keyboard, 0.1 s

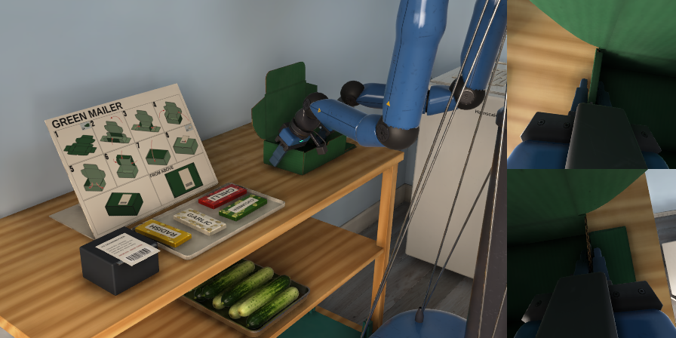R 215 708 1896, -37 83 42, 65 -10 76, 11. L 71 706 1727, -46 84 28, 64 10 76, 17. Base. Camera 731, 0 39 92, 100 0 0

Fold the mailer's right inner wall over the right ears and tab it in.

R> x2 L> x7
